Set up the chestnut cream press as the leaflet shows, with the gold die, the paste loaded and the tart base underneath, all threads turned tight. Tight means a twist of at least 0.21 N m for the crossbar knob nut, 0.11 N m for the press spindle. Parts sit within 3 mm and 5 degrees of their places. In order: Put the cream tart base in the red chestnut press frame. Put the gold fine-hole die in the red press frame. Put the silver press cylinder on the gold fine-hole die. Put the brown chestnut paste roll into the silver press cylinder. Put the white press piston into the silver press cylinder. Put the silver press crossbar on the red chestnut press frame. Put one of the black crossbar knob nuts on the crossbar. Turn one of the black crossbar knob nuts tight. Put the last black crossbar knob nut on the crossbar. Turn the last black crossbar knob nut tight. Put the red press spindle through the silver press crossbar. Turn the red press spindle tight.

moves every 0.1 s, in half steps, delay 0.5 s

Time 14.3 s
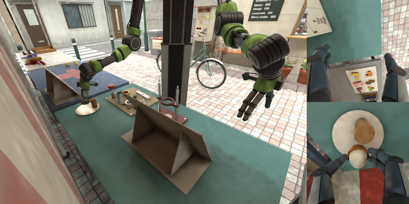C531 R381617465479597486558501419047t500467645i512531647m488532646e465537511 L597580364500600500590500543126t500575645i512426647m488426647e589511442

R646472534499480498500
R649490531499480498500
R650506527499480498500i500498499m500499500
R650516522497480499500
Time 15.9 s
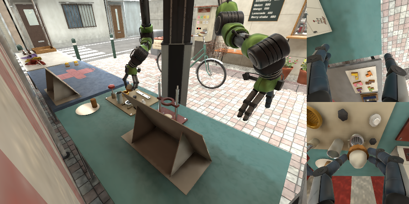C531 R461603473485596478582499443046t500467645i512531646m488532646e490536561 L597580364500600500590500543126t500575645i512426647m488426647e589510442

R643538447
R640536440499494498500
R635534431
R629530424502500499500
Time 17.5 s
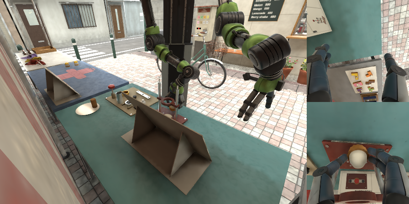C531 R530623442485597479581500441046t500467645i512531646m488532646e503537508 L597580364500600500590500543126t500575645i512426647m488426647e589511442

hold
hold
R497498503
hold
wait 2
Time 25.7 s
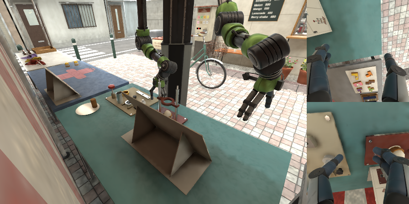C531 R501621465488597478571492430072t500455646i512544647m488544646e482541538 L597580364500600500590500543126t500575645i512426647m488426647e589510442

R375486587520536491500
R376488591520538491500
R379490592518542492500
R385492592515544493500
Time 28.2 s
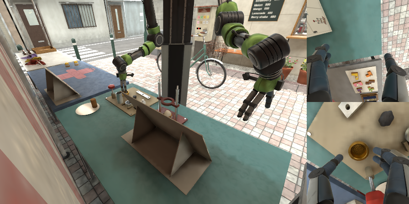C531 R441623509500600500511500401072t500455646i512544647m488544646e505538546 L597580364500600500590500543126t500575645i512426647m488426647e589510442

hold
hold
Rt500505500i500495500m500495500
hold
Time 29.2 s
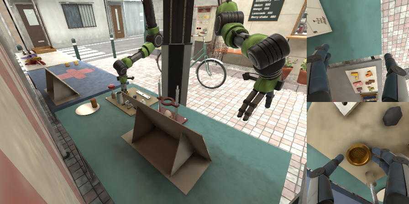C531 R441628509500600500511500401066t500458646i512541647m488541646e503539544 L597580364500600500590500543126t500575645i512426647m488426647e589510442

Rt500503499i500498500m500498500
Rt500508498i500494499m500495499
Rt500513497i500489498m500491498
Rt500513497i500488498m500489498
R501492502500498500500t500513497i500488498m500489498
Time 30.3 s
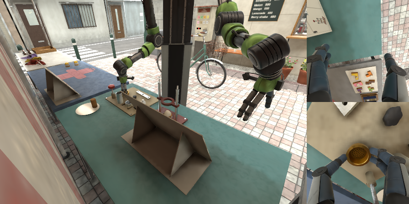C531 R441628509500600500511500401052t500466645i512535646m488534646e503539544 L597580364500600500590500543126t500575645i512426647m488426647e589510442

R564458380499446496500
R567458375497450497500
R568460373495454497500
R570460374495456497500
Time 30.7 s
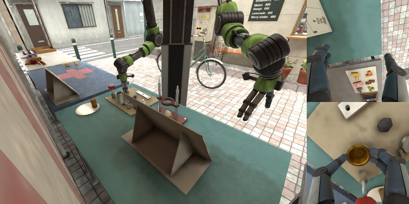C531 R444623505502600501527501404051t500466645i512535646m488534646e503538547 L597580364500600500590500543126t500575645i512426647m488426647e589510442

R572460373493458498500
R575460375493458498500
R577458376493458498500
R579458380493456498500
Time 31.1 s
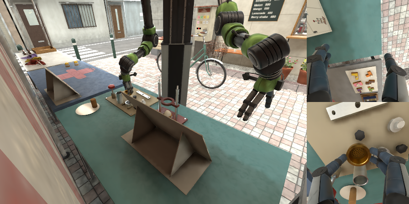C531 R453616487503600503555501416051t500466645i512535646m488534646e495539548 L597580364500600500590500543126t500575645i512426647m488426647e589510442

R582456383493454498500
R587454387493454498500
R593452392493452498500
R600452400493448498500
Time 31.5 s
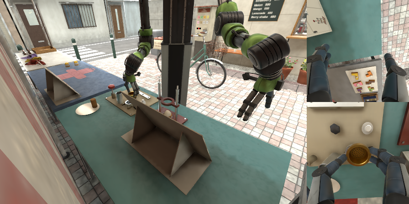C531 R463610467503600501573499431051t500466645i512535646m488534646e488541539 L597580364500600500590500543126t500575645i512426647m488426647e589510442

R607452410493444498500
R617452426493440498500
R627454444494436500500
R630460468496436501500
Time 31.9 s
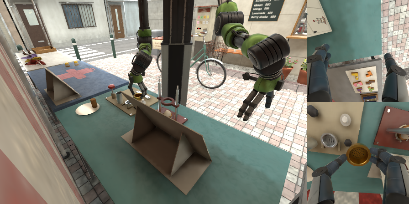C531 R476604448503600499587497451051t500466645i512535646m488534646e487541527 L597580364500600500590500543126t500575645i512426647m488426647e589510442

R627472490497438503500
R609488506501448504500
R585508516504460507500
R554520516506474506500
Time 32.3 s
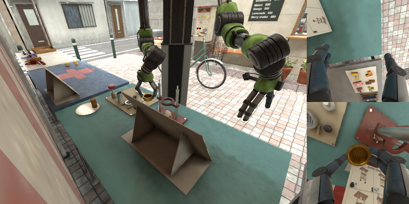C531 R492596433504600497598495479051t500466645i512535646m488534646e490540516 L597580364500600500590500543126t500575645i512426647m488426647e589511442

R529524512
R513520506
R503512503500498500500
hold
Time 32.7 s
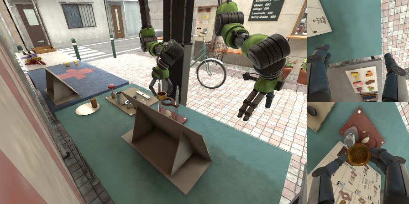C531 R512592429504600497599497512051t500466645i512535646m488534646e494540513 L597580364500600500590500543126t500575645i512426647m488426647e589511442

hold
hold
R499502503
R497504503
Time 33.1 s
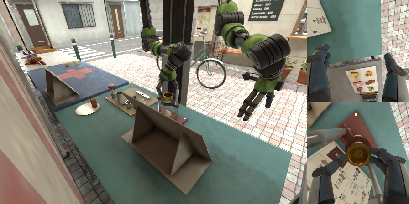C531 R519595431501600500597499523051t500466645i512535646m488534646e496539512 L597580364500600500590500543126t500575645i512426647m488426647e589511442

R497508503
R497510503
R499514503
R499516503
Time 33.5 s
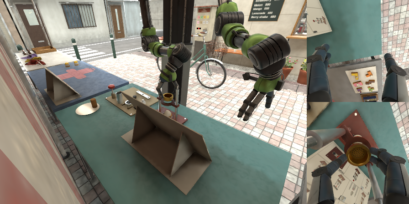C531 R519596431501600500597499524051t500466645i512535646m488534646e496539512 L597580364500600500590500543126t500575645i512426647m488426647e589511442

R499518503
R499516503
R499514503
hold
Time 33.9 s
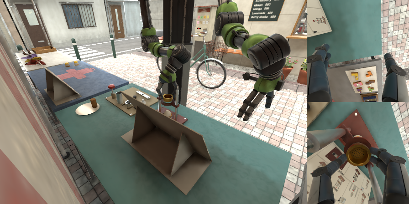C531 R519598431501600500597499524051t500466645i512535646m488534646e496539512 L597580364500600500590500543126t500575645i512426647m488426647e589511442

hold
hold
Rt500509499i500491499m500491499
Rt500503500i500497500m500497500
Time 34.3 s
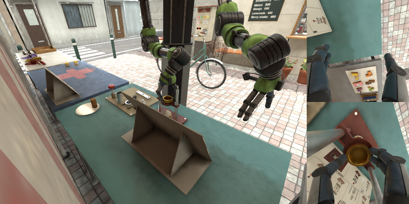C531 R519601431501600500597499524051t500466645i512535646m488534646e496539512 L597580364500600500590500543126t500575645i512426647m488426647e589511442

R499498503500502500500t500499500i500501500m500501500
R499496503t500498500i500502500m500502500
R499480503500500500500t500497500i500503500m500503500
R496462506500496500500t500496500i500504500m500504500
R484446522500490500500t500494500i500505500m500506500
R468440544501484502500
R444446573m500503500
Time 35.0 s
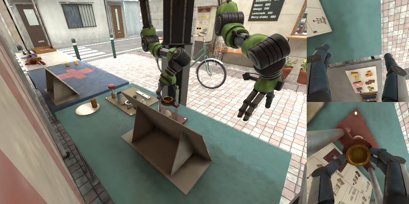C531 R519601431501600500597499523054t500464645i512536647m488535647e496539512 L597580364500600500590500543126t500575645i512426647m488426647e589511442

R421458593
R402474606503502501500
R391488609503508501500
R384500607503514501500
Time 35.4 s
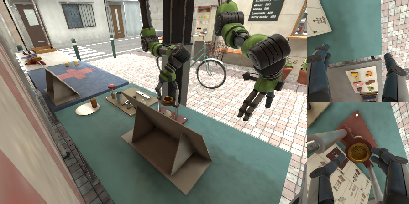C531 R518596432501600500597499526064t500459645i512540647m488540647e495540513 L597580364500600500590500543126t500575645i512426647m488426647e589511442

R380508602501520502500
R375514595501524502500
R371518588501528502500
R369522581501530502500
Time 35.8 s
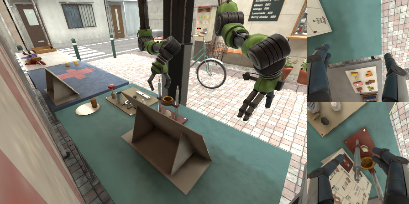C531 R506589446500600500596500529067t500457645i512542647m488542647e488541527 L597580364500600500590500543126t500575645i512426647m488426647e589511442

R365526576501534502500
R362530568499538503500
R360532560499540503500
R357534551499544503500
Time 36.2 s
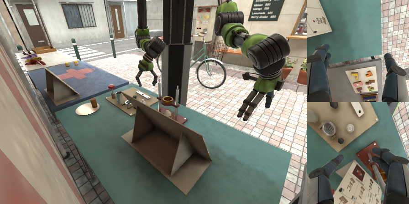C531 R487591461500600501598500519067t500457645i512542647m488542647e482540546 L597580364500600500590500543126t500575645i512426647m488426647e589510442

R359536544499546503500
R370536534499548503500
R387536526499546503500
R419534516499540503500
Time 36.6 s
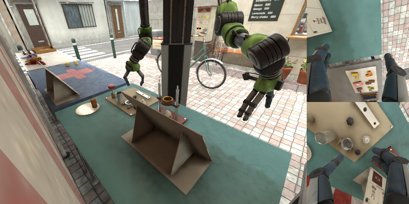C531 R465595473501600501600499501067t500457645i512542647m488542647e487537558 L597580364500600500590500543126t500575645i512426647m488426647e589510442

R451532510501530502500
R476522504501520502500
R490512503
hold
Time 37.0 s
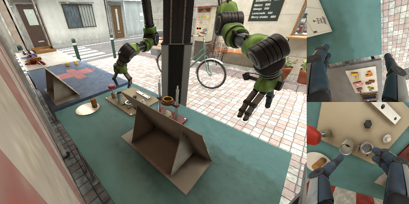C531 R444600479501600500597499476067t500457645i512542647m488542647e497538554 L597580364500600500590500543126t500575645i512426647m488426647e589510442

R499502503
hold
hold
hold
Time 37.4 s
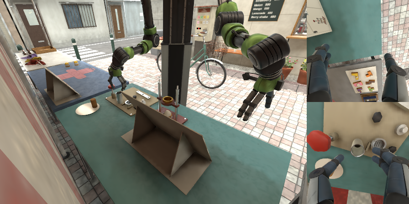C531 R436605480501600500592499461067t500457645i512542647m488542647e498539547 L597580364500600500590500543126t500575645i512426647m488426647e589510442

hold
hold
R503500501
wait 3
R500514500t500504500i500496500m500496500
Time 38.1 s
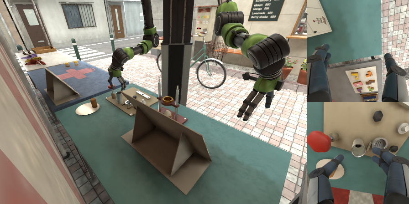C531 R436606481500600500592500460067t500457645i512542647m488542647e497539546 L597580364500600500590500543126t500575645i512426647m488426647e589510442

R500528500i500497500m500497500
R500540500t500513498i500490499m500490499
R498544501t500503500i500498500m500498500
R498544501t500511499i500490499m500490499
R500538500t500496501i500502500m500502500
R501526502
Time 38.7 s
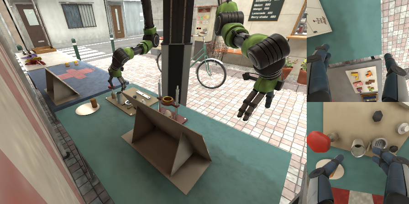C531 R436606480500600500592500460066t500458645i512541647m488541647e497539546 L597580364500600500590500543126t500575645i512426647m488426647e589510442

R501514502
hold
hold
hold
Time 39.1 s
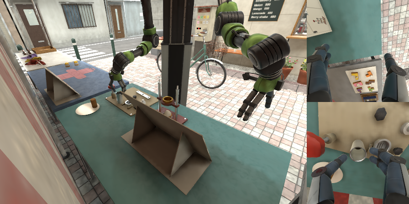C531 R436613480500600500592500460051t500466645i512535646m488535646e496540545 L597580364500600500590500543126t500575645i512426647m488426647e589510442

Rt500504500i500496500m500496500
Rt500505500m500495500
Rt500505500i500495500
Rt500505500i500496500m500495500
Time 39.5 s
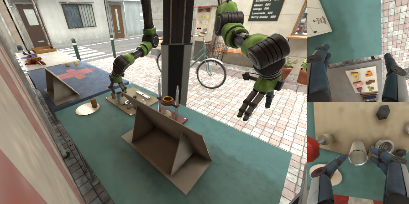C531 R436616480500600500592500460057t500463645i512537646m488537646e496540545 L597580364500600500590500543126t500575645i512426647m488426647e589510442

Rt500505500i500496500m500496500
Rt500505500i500496500m500496500
Rt500505500i500496500m500496500
Rt500499500i500496500m500496500
Rt500499500i500496500m500496500
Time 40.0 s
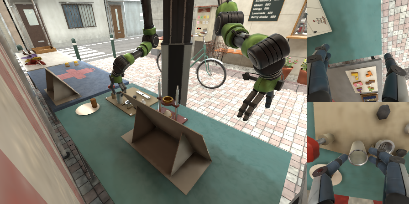C531 R436616480500600500592500460048t500467645i512533646m488533646e496540545 L597580364500600500590500543126t500575645i512426647m488426647e589510442

Ri500496500m500501500
Rt500501500i500500501m500500501
Rt500507498i500497499m500496499
Rt500511497i500493498m500492498
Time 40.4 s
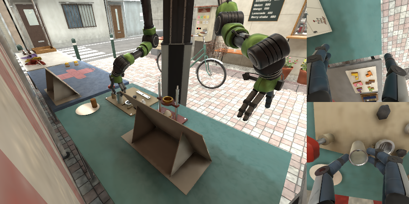C531 R436616480500600500592500460039t500472646i512529646m488528646e496540545 L597580364500600500590500543126t500575645i512426647m488426647e589510442

Rt500508498i500495498m500495498
R501496502t500508499i500494499m500494499
R500484500498498501500
R503468497498494501500t500509498i500493499m500493499
R515448480498486501500t500510497i500491498m500492498
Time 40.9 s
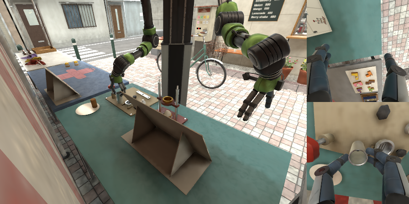C531 R436616480500600500592500460038t500472645i512527647m488527647e496540545 L597580364500600500590500543126t500575645i512426647m488426647e589510442

R531436460500480500500m500491498
R550428435500476500500i500490498
R565428416500474500500t500512497i500489497m500489497
R576432406500476500500
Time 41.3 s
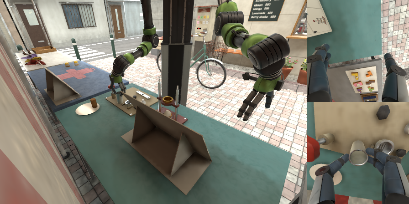C531 R436615480500600500592500460037t500473645i512527647m488527647e496540545 L597580364500600500590500543126t500575645i512426647m488426647e589510442

R583436401499476498500
R588440402499478498500
R592442403501480497500
R597444405501480497500
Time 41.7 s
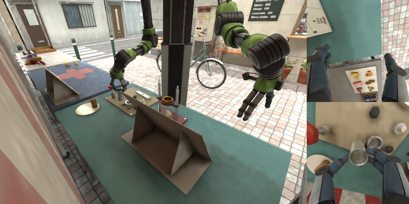C531 R441606473500600500595500470036t500473645i512526647m488526647e495540546 L597580364500600500590500543126t500575645i512426647m488426647e589510442

R603446410501480497500
R607448415499478498500
R612450419499476496500
R617452426499476496500
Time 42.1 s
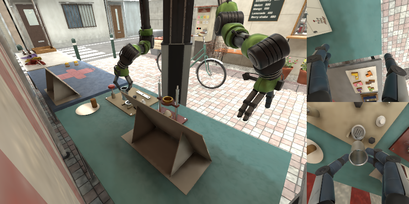C531 R453596458499600500598501482036t500473645i512526647m488526646e489541541 L597580364500600500590500543126t500575645i512426647m488426647e589510442

R621454433501474497500
R626456442501472497500
R632458453501468497500
R637464468499462498500
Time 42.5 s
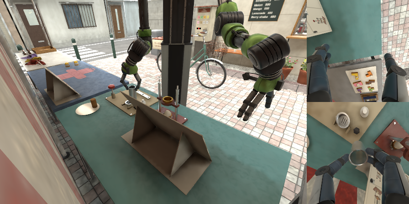C531 R469588443500600500600500493036t500473645i512526647m488526646e487541530 L597580364500600500590500543126t500575645i512426647m488426647e589510442

R639470482499456498500
R632482497499450498500
R616492508499446498500
R587504516499446498500
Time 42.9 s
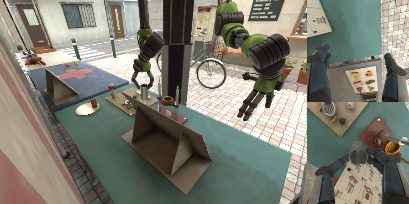C531 R488582432500600501600500508036t500473645i512526647m488526646e489541519 L597580364500600500590500543126t500575645i512426647m488426647e589511442

R557514515497450499500
R531520511497464499500
R513520506
R503514503
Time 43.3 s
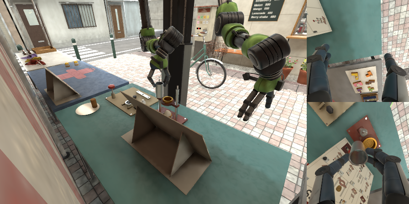C531 R509578429500600501595499531036t500473645i512526647m488526646e493540513 L597580364500600500590500543126t500575645i512426647m488426647e589511442

hold
hold
hold
hold
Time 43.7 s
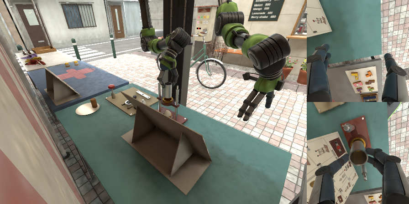C531 R519580431500600501584499554036t500473645i512526647m488526646e494540515 L597580364500600500590500543126t500575645i512426647m488426647e589511442

hold
hold
R499496504
hold
hold
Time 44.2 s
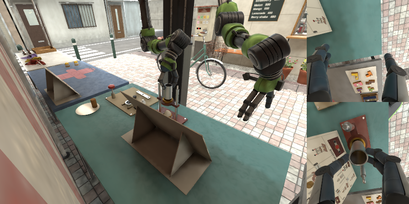C531 R519582431501600500583499556036t500473645i512526647m488526646e494540516 L597580364500600500590500543126t500575645i512426647m488426647e589511442

hold
R496500501
R494504502501500497500
R494508502
R496510501
R498514501500500500500
R499516503
R499520503
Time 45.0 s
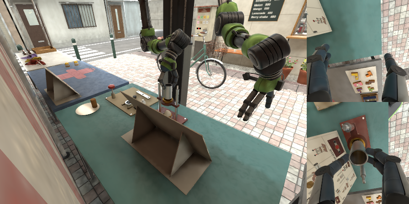C531 R519581431501600500583499556036t500473645i512526647m488526646e494540516 L597580364500600500590500543126t500575645i512426647m488426647e589511442

R499520503
R499520503
R499520503
hold
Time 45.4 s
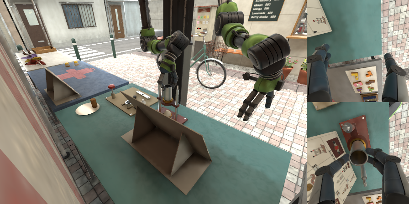C531 R519584431502600501583498556036t500473645i512526647m488526646e494540516 L597580364500600500590500543126t500575645i512426647m488426647e589511442

hold
hold
hold
R499500503500502500500t500510498i500492498m500492498
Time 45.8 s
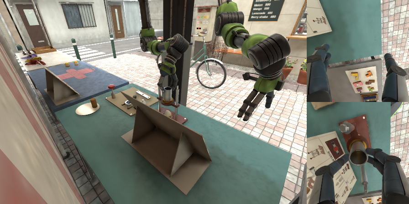C531 R519587431501600501583498556036t500473645i512526647m488526646e493540517 L597580364500600500590500543126t500575645i512426647m488426647e589511442

Rt500503499i500497499m500497499
Rt500499500i500501500m500501500
R499496503t500498500i500502500m500502500
R499482503t500497500i500503500m500503500
R496464501500502500500t500496500i500504500m500504500
R489452497501512497500t500493500i500507500m500507500
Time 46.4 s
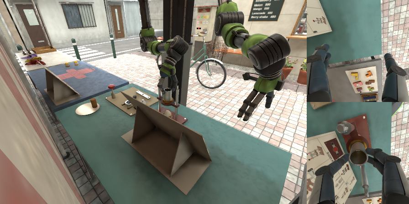C531 R519589431501600501583498555036t500473645i512526647m488526646e493540517 L597580364500600500590500543126t500575645i512426647m488426647e589511442

R472448492503522497500t500495500
R439456486503530497500i500504500m500504500
R404468483503532497500
R375482484504528499500
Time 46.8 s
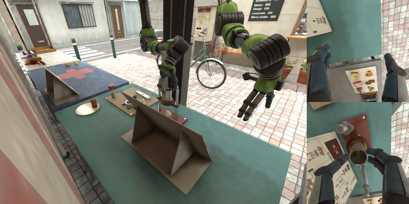C531 R519588431501600501584498555041t500471645i512528647m488528647e493540517 L597580364500600500590500543126t500575645i512426647m488426647e589511442

R358494492502522499500
R351506500500516500500
R350512511501512502500
R351518519499510503500
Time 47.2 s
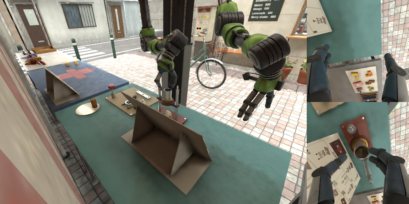C531 R515581430503600502588497547052t500465645i512534647m488534647e494540515 L597580364500600500590500543126t500575645i512426647m488426647e589511442

R352522525
R355526533499506503500
R357526538499504503500
R357528545
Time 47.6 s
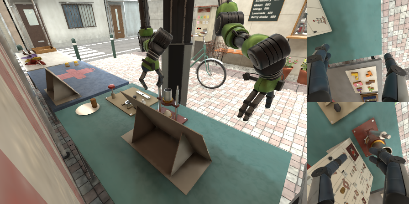C531 R495579427504600503594495535053t500465645i512535647m488535647e490540515 L597580364500600500590500543126t500575645i512426647m488426647e589511442

R359530550497502505500
R362532554
R364532559
R366534561
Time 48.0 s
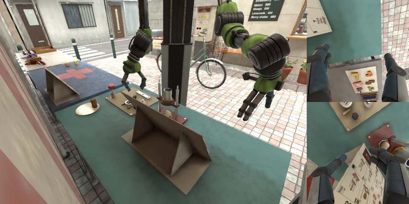C531 R471582430504600503595495530053t500465645i512535647m488535647e487541520 L597580364500600500590500543126t500575645i512426647m488426647e589511442

R367534564
R369538568499500504500
R369538570497500505500
R372540573
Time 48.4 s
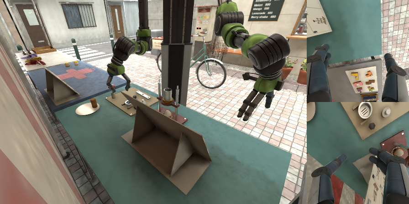C531 R449587437503600502596496529053t500465645i512535647m488535647e486541525 L597580364500600500590500543126t500575645i512426647m488426647e589511442

R375540574
R377542576
R383544574499500504500
R398544567
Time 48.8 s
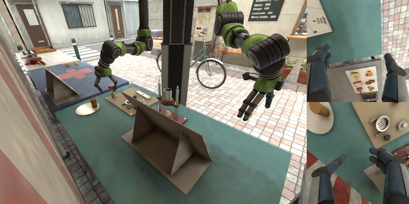C531 R428593447503600502596497529053t500465645i512535647m488535647e485541527 L597580364500600500590500543126t500575645i512426647m488426647e589510442

R417542556
R444538541499502503500
R466534526
R485524513
